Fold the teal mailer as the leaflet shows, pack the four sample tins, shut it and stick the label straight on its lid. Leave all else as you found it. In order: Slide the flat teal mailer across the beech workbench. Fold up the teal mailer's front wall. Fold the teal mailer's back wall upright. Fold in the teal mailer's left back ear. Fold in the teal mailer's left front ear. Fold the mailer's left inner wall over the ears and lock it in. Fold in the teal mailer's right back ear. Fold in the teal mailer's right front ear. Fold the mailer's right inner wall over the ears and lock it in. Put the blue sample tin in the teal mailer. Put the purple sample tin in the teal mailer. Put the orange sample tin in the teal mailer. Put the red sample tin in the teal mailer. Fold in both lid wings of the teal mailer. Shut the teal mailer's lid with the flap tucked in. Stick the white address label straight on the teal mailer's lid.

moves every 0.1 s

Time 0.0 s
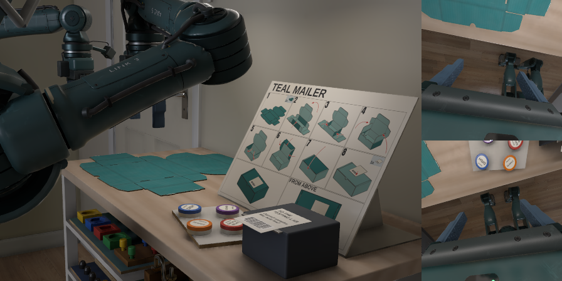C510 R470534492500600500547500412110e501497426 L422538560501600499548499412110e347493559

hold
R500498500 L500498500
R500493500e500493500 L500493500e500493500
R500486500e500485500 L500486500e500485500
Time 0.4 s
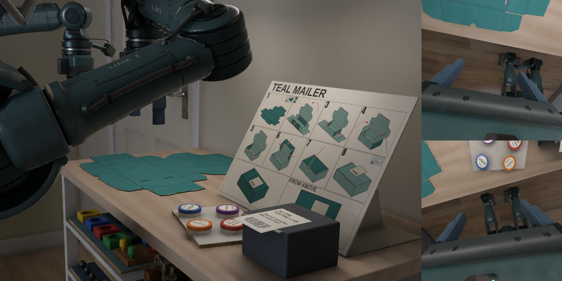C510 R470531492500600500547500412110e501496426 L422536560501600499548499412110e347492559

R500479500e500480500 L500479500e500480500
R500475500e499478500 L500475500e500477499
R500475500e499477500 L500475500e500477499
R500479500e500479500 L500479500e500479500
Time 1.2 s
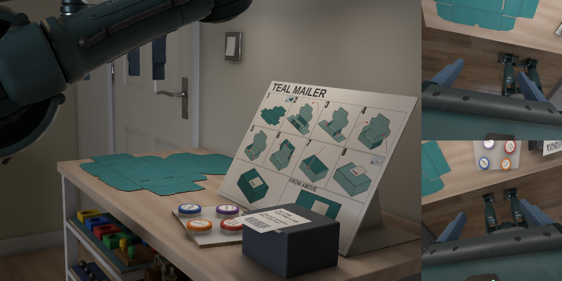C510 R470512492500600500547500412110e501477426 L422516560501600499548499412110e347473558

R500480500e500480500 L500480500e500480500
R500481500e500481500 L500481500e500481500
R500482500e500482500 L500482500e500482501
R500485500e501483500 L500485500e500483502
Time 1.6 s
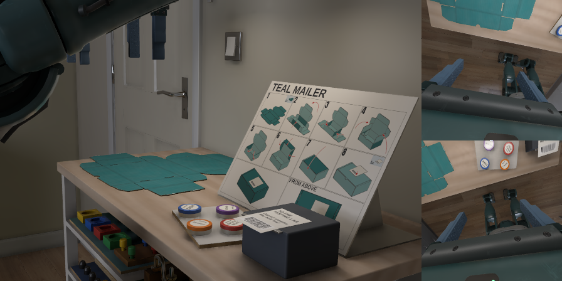C510 R470503492500600500547500412110e501468426 L422508560501600500548499412110e347464558

R500492500e502488500 L500492500e500488502
R500498500
hold
hold
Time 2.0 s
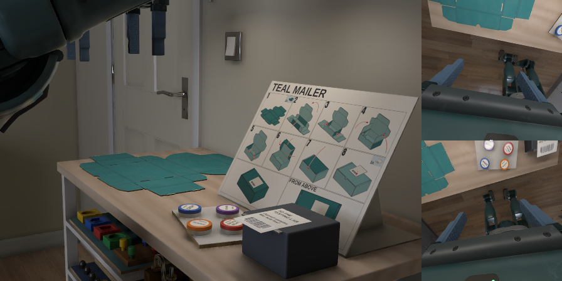C510 R470502492500600500547500412110e501465426 L422507560501600499548499412110e347461559

hold
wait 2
B499503500
B499506500
B498509501
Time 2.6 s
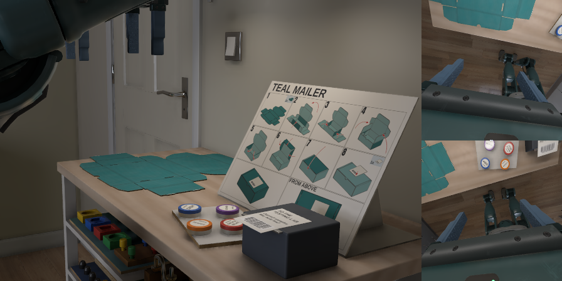C510 R469502493500600500547500412110e500465427 L422507561501600500548499412110e347461560

B497512501
B496515501
B496518501
B496521501
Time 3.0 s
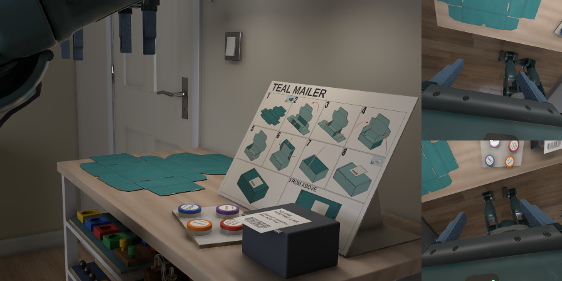C510 R464502498500600500547500412110e496465432 L417507566501600500548499412110e342461564

B495523501
B494525502
B493528502
B493530502
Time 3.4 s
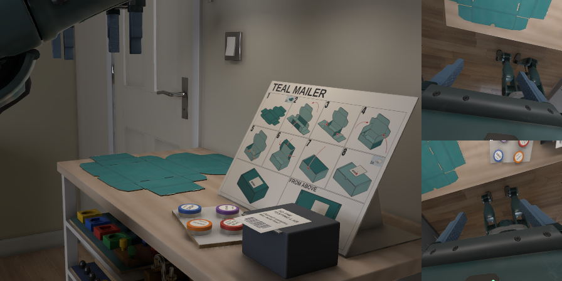C510 R457502507500600500548500412110e489465441 L409507574501600500549499413110e334461573

B493532502
B493533502
B492535502
B492536502
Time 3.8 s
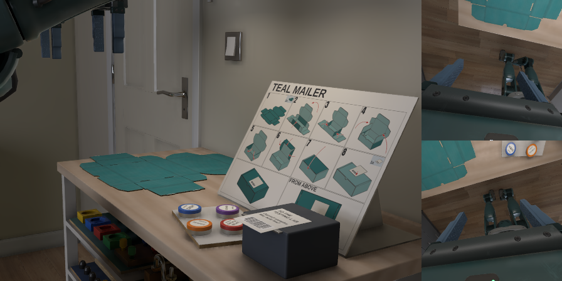C510 R447502518500600500548500413110e479465453 L398507586501600499549499413110e323461584

B491537502
B491538503
B491539503
B491539502
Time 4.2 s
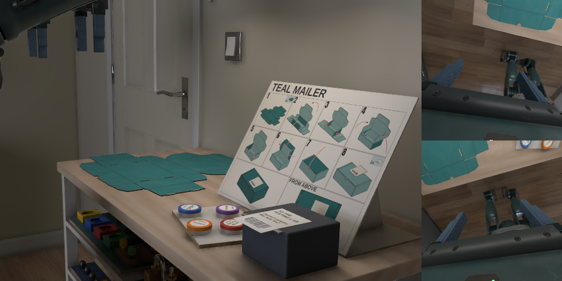C510 R435502532500600500549500413110e467465467 L386507599501600500550499413110e311461596

B491539502
B491539503
B492538503
B492538502
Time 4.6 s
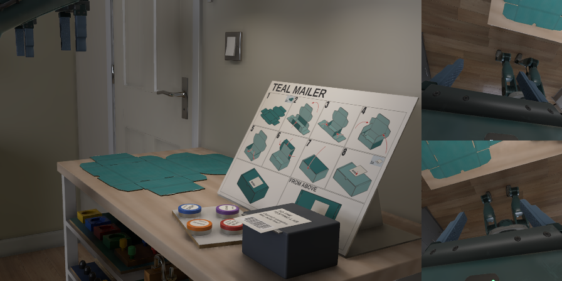C510 R422502545500600500550500413110e456465480 L373507612501600499551499414110e298461608

B492537502
B492536502
B492534502
B492533502
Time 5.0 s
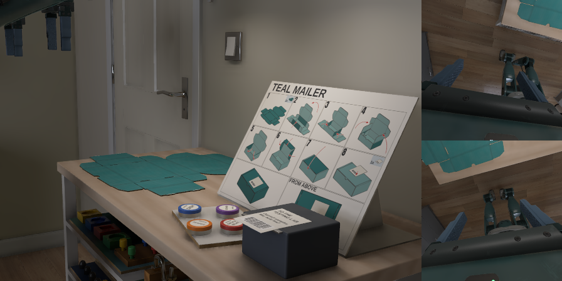C510 R411502558500600500550500414110e445465493 L361507624501600499551499414110e286461620

B493531502
B493529502
B494527502
B494525502
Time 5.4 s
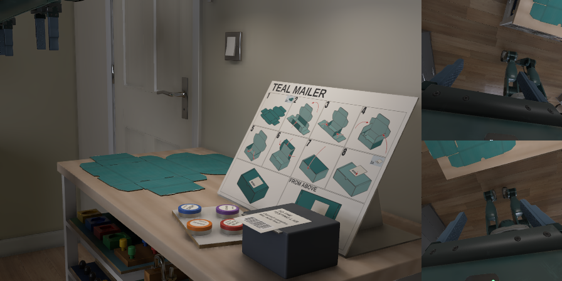C510 R401502568500600500551500414110e436465503 L351507634501600499552499414110e276461629

B495522501
B496519501
B496517501
B497514501
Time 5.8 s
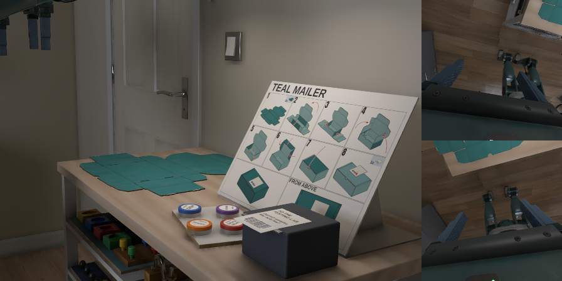C510 R395502575500600500551500414110e429465510 L345507640501600499552499415110e270461636

B498511501
B498508501
B498505500
hold
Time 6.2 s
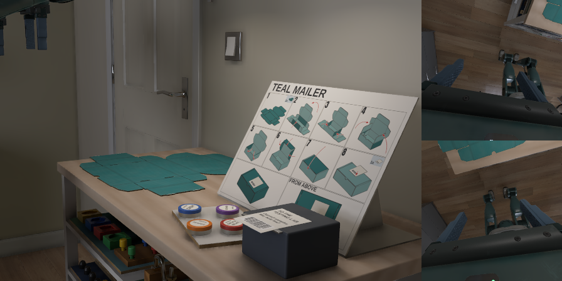C510 R392502578500600500551500414110e427465513 L341507643501600499552499415110e267461638

hold
hold
hold
hold
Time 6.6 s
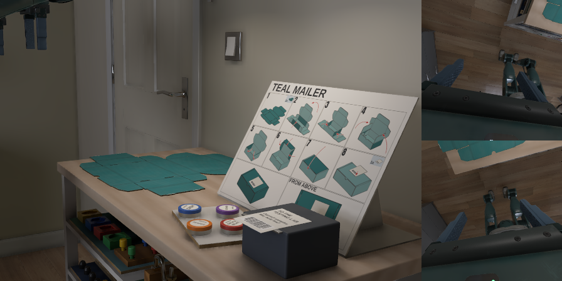C510 R392502577500600500551500414110e427465513 L342507643501600499552499415110e267461638

hold
L500500501
L501501505500499498500
L502503510499497496500
L504505515499495495500
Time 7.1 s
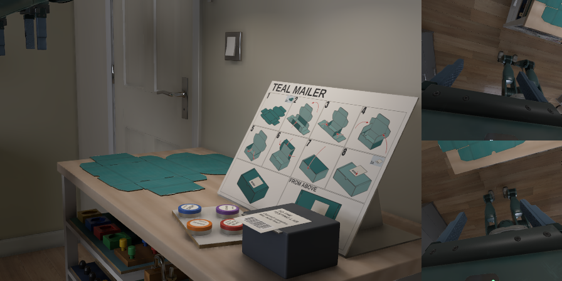C510 R392502577500600500551500414110e427465513 L342507645504600499554497416110e266464639

L505507519498494494500
L506510523498493492500
L507513527498492491500e496533510
L509517529497491491500e500538512
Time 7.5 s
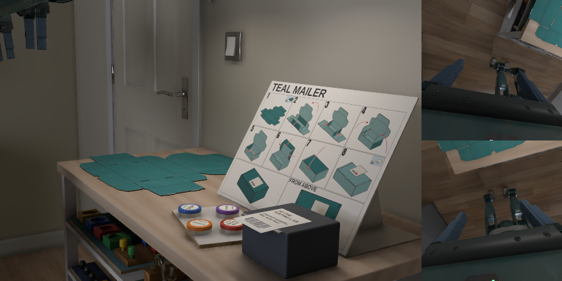C510 R392502577500600500551500414110e427465513 L344512655515599497562488422110e264474643

L513522530497491491500e504540512
L517527529497491491500e508543512
L521532528497492492500
L526535525497493493500e519544511
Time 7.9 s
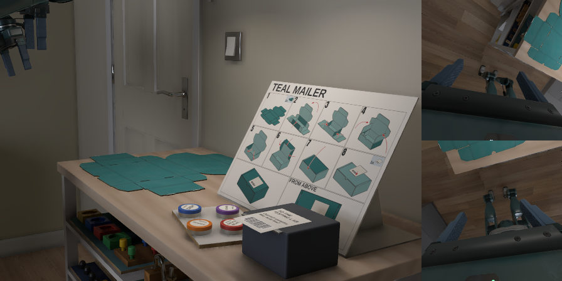C510 R392502577500600500551500414110e427465513 L351523668528596495569476432110e267493648

L532539520496494494500e527543510
L540540515497495495500e534540509
L546540509499497497500e540538507
L552538502e545533505
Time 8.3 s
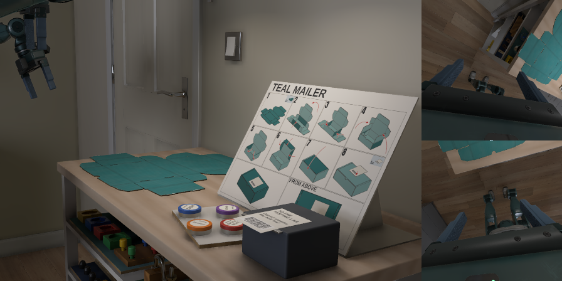C510 R392502578500600500551500414110e427465513 L368541675535593492572468438110e282511652

L557535495502500499500e549528502
L560530489503502500500e552523499
L561525484505504500500e554517496
L561518481508505500500e553511494
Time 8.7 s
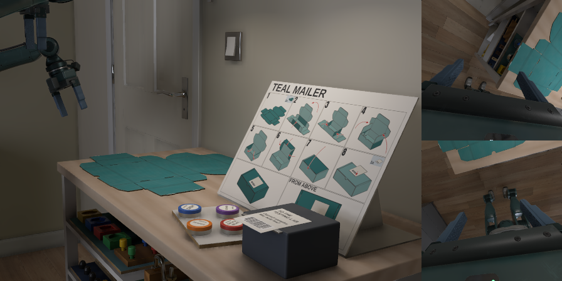C510 R392502578500600500551500414110e427465513 L393555671535594495570471435110e305522652

L559512478509506501500e552504492
L556506477510506501500e550499490
L552501477511506500500e546497488
L547497477512506499500e541495487
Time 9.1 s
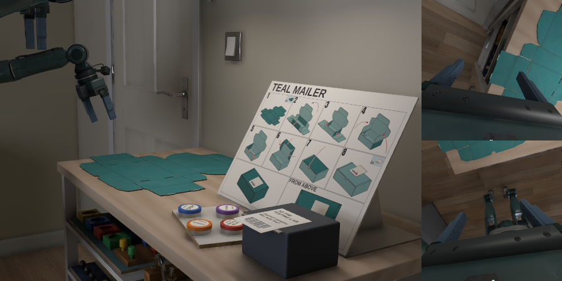C510 R392502577500600500551500414110e427465513 L418559661533594505563482425110e327522648

L542494478512506499500e536493487
L536491480511506499500e532492487
L529491484509505499500e527493488
L523492487508503499500e520493490
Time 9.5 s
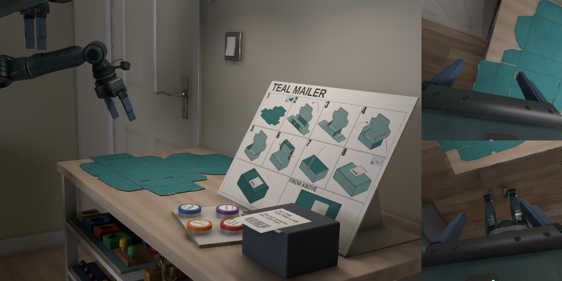C510 R392502577500600500551500414110e427465513 L435555653534592518556495418110e342519642

L516494490506502499500e514494493
L510495494504502499500
L505498497
hold
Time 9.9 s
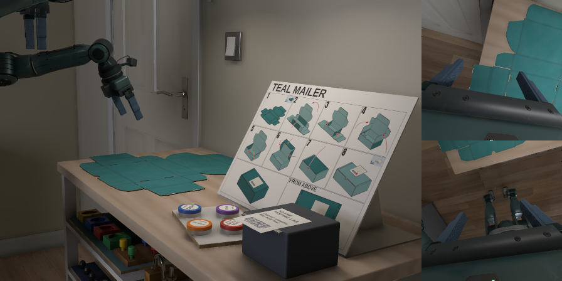C510 R392502577500600500551500414110e427465513 L440553650536591523554500416110e346517640

hold
hold
hold
R498501501501501502500
R495502504502502505500
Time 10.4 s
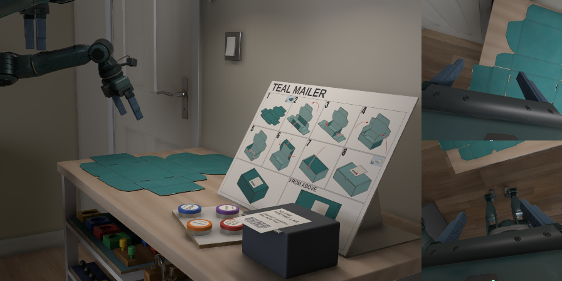C510 R391502578498600501550502414110e427466513 L440553650536591523554500416110e346517640

R492502506503504508500
R488502508504505511500
R485502511504507514500e504509498
R483501514505509518500e505510497
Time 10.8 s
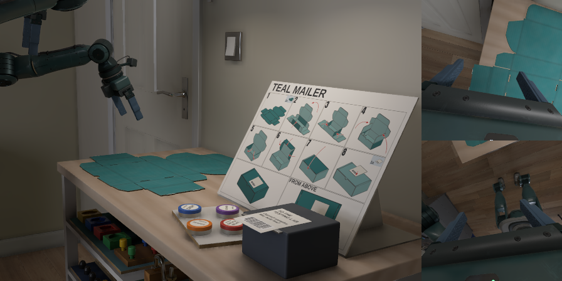C510 R386503582480598507541515410110e428469513 L440553650536591523554500416110e346517640

R481498516506511521500e507515497
R479494518506514525500e508519496
R479490521505516528500e508521495
R481484523504518531500e508523494
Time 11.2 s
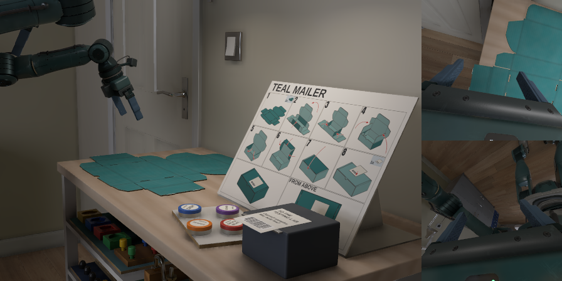C510 R377500590447582523510532406110e432477511 L440553650536591523554500416110e346517640

R485479525503520535500e508525494
R492473527502521538500e508529492
R502468529501523541500e507531492
R513466530498525544500e506531490
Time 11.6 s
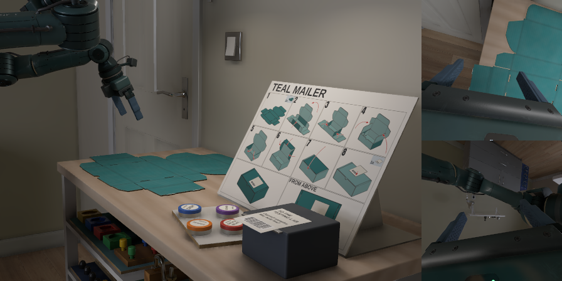C510 R375487603422541546460524411110e435489509 L440553650536591523554500416110e346517640

R526465531496526546500e504531491
R541466530495526549500e503534490
R557472528494526552500e502534487
R573483524493526554500
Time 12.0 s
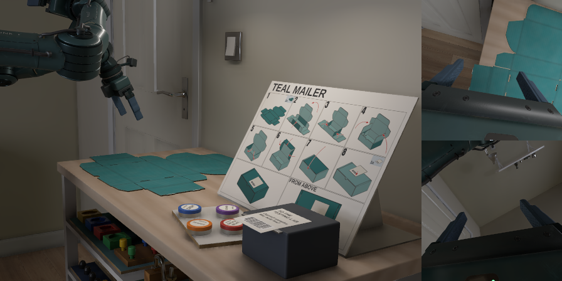C510 R395474616435491575430470435110e436502504 L440554650536591523554500416110e346517640

R585495519492526555500
R595510513491527556500
R601527505491527557500
R602540496493526557500
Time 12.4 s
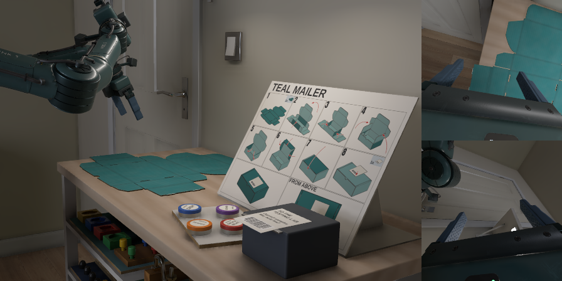C510 R437482620490470595463413468110e435517497 L440553650536591523554500416110e346517640

R598543489495526555500
R590537483498526552500
R581532478500525549500
R571535475501524547500
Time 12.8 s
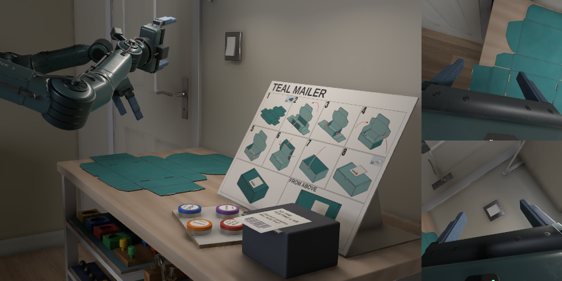C510 R475498613545488589527407474110e434524493 L440553650536591523554500416110e346517640

R561540471502524545500e499503501
R550545468502524543500e499502501
R539547466502523541500e499502501
R527549466502522539500e499502501
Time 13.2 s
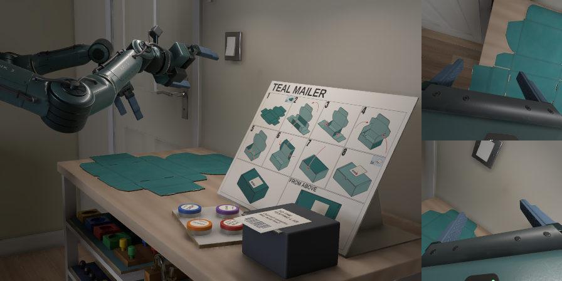C510 R495518599569524568566440455110e433525493 L440553650536591523554500416110e346517640

R517549467501521537500e499502500
R509546468500520534500e499501501
R502542470500519531500e499501501
R496538472499517528500e500501500
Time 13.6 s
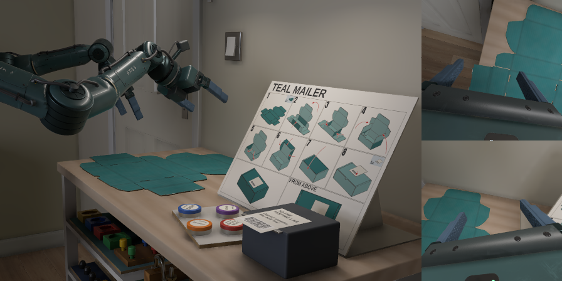C510 R498538585566559547570475433110e433526493 L440553650536591523554500416110e346517640

R492533475498515525500e500501500
R490527478498514522500e499501501
R488522481498512519500e499501501
R488519484498509516500
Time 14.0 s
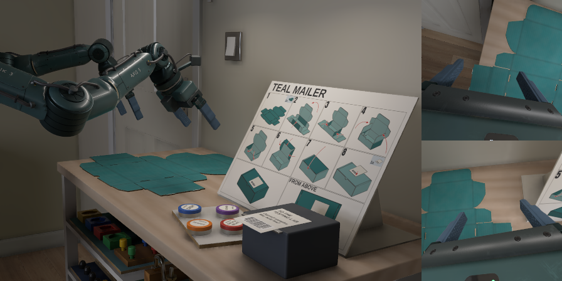C510 R494549575551579533561494421110e432527493 L440553650536591523554500416110e346517640

R490515487498508513500
R492511490499506510500
R494507494499504507500
R496504496499502504500
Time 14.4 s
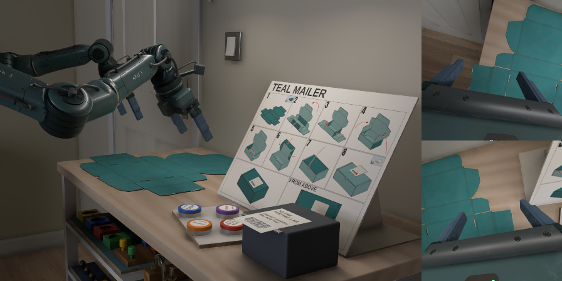C510 R490554571543586527554500416110e432528493 L440553650536591523554500416110e346517640

hold
hold
R501499500500500500500
hold
R500501501500500500460 L500501500500500500460
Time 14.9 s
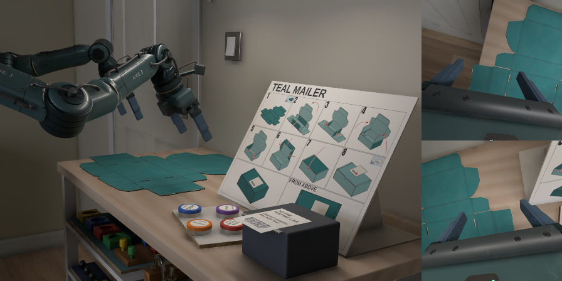C510 R490554571542587527554500416110e432528493 L440553650536591523554500416110e346517640

R502509501500500500460 L502509501500500500460
R504517502500500500460 L504517503500500501460
R506520503500500500460 L505521504500500501460
R506520503500500500460 L506521503500500500460
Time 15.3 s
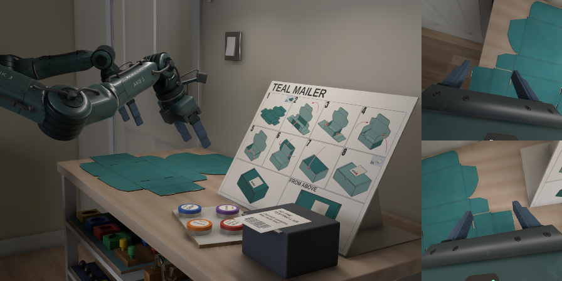C510 R492560572542587527554500416078e431529494 L441559651535591523554500416081e347519639

R505520503500500500460 L505521503500500500460
R505521503500500500460 L505520503500500500460
R505521503500500500460 L505520503500500500460
R505520502500500500460 L505520503501500500460
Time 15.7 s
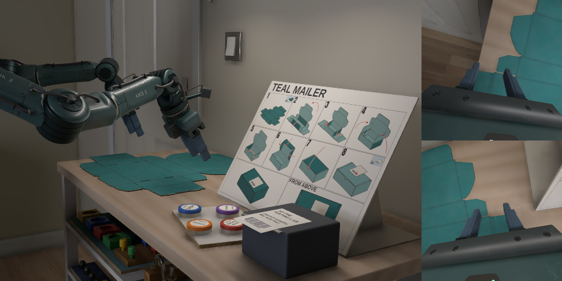C510 R494569573542587527554500416042e429531497 L443568652535591523554500416045e349522636

R505520502500500500460 L504520503501500500460
R503520502500500500467 L504521502500500499464
R502521501 L502521502
R501520500 L500520501
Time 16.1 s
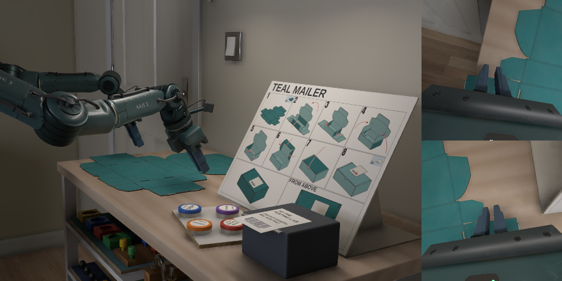C510 R496578574542587527554500416006e428533499 L445578654535591523554500416009e350525633

R500516500 L500516500
R499512500 L500513499
R499510499 L499511499
R500509499e500500499 L499509500
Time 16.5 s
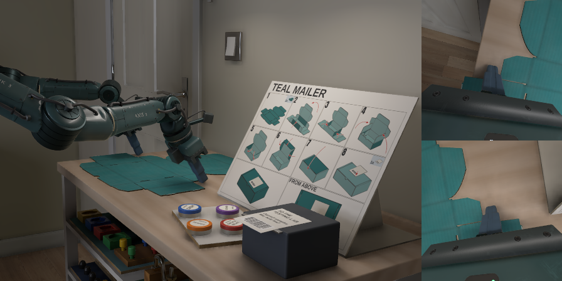C510 R495584574542587527554500416000e426535500 L444584653536591523554500416000e350528632

R500506500 L500505500
hold
hold
R496503497 L496503498
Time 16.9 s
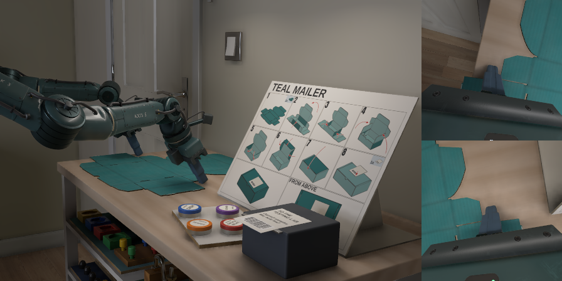C510 R495584574542586527554500416000e427534499 L444584653536590524554500416000e350528631

R490502494500501500500 L491502494499500502500
R482501489501501497500 L482502489497501505500e489501509
R476501484503501495500 L477502486496501507500e489500509
R474501483503501496500 L476502485495501508500e490501508
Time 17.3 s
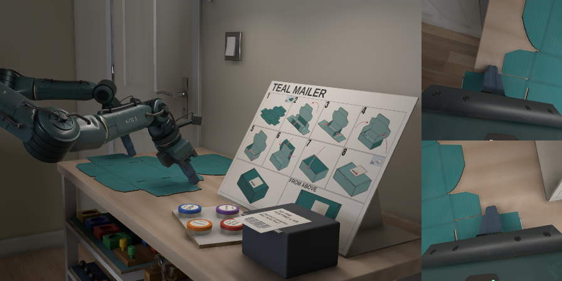C510 R489584570547583529553500415000e425540489 L438584650532593521554500416000e346528635

R474501484502501498500 L477502485495501508500
R474501484500501500500 L477502486496501507500
R474501483 L477502486497501506500
R475501483499501500500 L477502486
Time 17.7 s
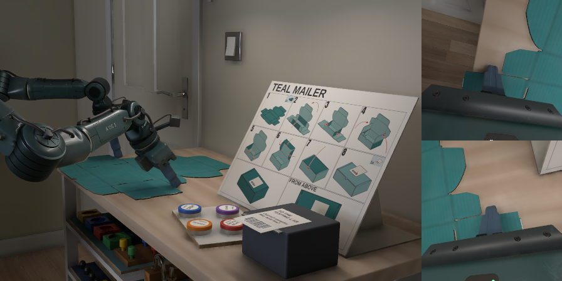C510 R478584563549582530552500415000e422545477 L429584643523596515552501415000e341530638

R477501485 L479502487499501501500
R485501491500501501500 L486502491
hold
hold
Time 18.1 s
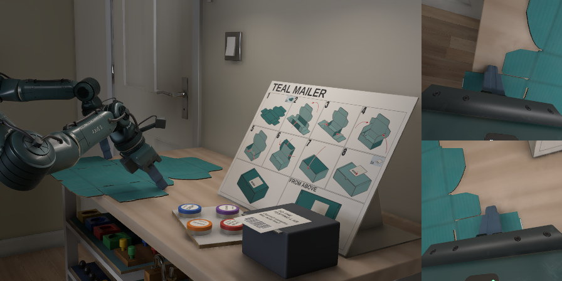C510 R471584558549582530551500414000e420547472 L423584639523596514551500414000e336531640

hold
R496485500501494499500 L505489495499507503500
R490471500502489497500e506488483 L509478488499514506540
R477476497503487497500 L511480477500517506540
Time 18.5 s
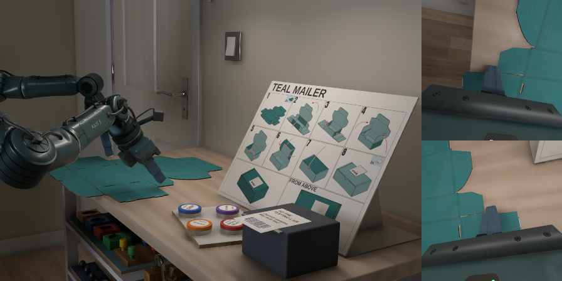C510 R469577558548580535558500418000e421544468 L425580637519598510542501409000e339529639

R463492495503487498500 L510493468500517506540
R456500494503488498500 L511501464499517506540
R455501494503488497500 L511502463499517505540
R456502493502488497500 L510503462499516505540
